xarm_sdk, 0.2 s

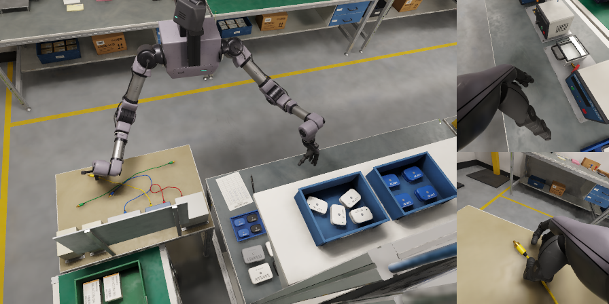R 370 -618 18, 12 -30 -95, -99 -4 -12, 16, tips 15 24 108, 23 68 110, 5 43 74, -11 40 66, -27 38 59. L 645 511 225, 43 -35 -83, 9 -90 42, 96, tips 15 12 123, 26 -106 124, 5 -106 125, -16 -106 122, -40 -102 103. Base. Camera 1245 -206 1561, -48 20 -85, 25 96 9
right.set_servo_cartesian([369.9, -618.1, 18.4, -173.0, -17.4, -89.8])
right.set_gripper_position(144)
right.move_thumb(15.4, 24.4, 108.5)
right.move_index(22.8, 67.8, 109.6)
right.move_middle(5.0, 43.4, 73.8)
right.move_ring(-11.3, 40.0, 66.0)
right.move_little(-27.1, 37.8, 59.1)
left.set_servo_cartesian([644.7, 510.7, 225.3, 153.0, -20.8, 16.2])
left.set_gripper_position(850)
left.move_thumb(15.0, 12.1, 123.1)
left.move_index(25.9, -105.5, 124.4)
left.move_middle(5.0, -106.3, 125.3)
left.move_ring(-16.1, -106.3, 121.7)
left.move_little(-39.7, -102.1, 103.2)
base.move(0.0, 0.0, 0.0)

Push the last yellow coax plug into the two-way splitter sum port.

right.set_servo_cartesian([372.5, -623.1, 4.4, -173.0, -16.7, -91.0])
right.set_gripper_position(147)
right.move_thumb(15.4, 24.5, 108.4)
right.move_index(22.7, 68.3, 109.5)
right.move_middle(5.0, 44.0, 73.4)
right.move_ring(-11.5, 40.2, 66.0)
right.move_little(-26.7, 37.8, 59.2)
left.set_servo_cartesian([644.3, 510.8, 225.4, 153.0, -20.8, 16.1])
left.move_thumb(15.0, 11.9, 123.1)
left.move_index(25.9, -105.4, 124.4)
left.move_middle(5.0, -106.2, 125.3)
left.move_ring(-16.1, -106.4, 121.6)
left.move_little(-39.7, -102.0, 103.2)
base.move(0.0, 0.1, 0.0)
